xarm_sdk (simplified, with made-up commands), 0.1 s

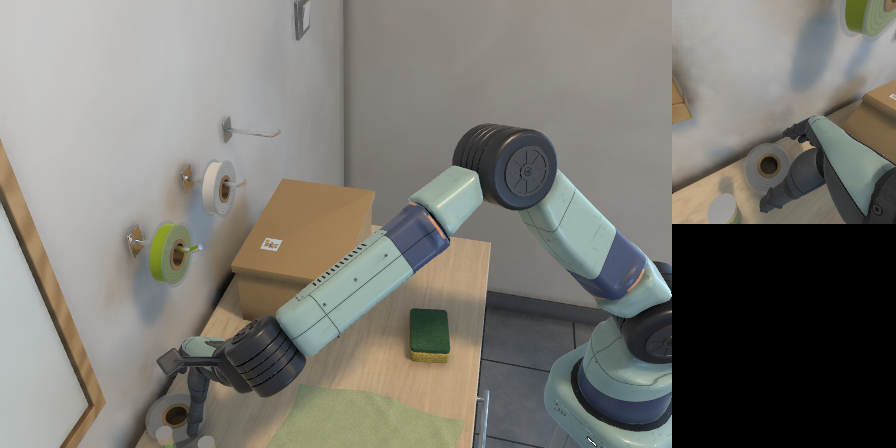R 687 -271 919, 42 -10 -90, -13 -99 4, 96, tips 15 -11 124, 21 100 126, 4 104 126, -13 105 121, -28 102 104. Camera 763 318 1658, -39 -69 -61, -86 50 -1
arm.set_servo_cartesian([687.2, -270.7, 919.1, 177.2, -25.2, -6.3])
arm.set_gripper_position(850)
arm.move_thumb(15.2, -10.6, 123.5)
arm.move_index(20.8, 99.8, 126.0)
arm.move_middle(3.6, 104.4, 125.6)
arm.move_ring(-12.8, 104.6, 121.3)
arm.move_little(-28.0, 101.7, 103.7)

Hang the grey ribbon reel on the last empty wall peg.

arm.set_servo_cartesian([701.0, -274.2, 888.1, 177.2, -25.3, -6.3])
arm.move_thumb(15.3, -9.9, 123.8)
arm.move_index(21.0, 103.3, 124.7)
arm.move_middle(3.6, 104.0, 125.6)
arm.move_ring(-12.9, 104.5, 121.2)
arm.move_little(-28.6, 103.2, 102.8)
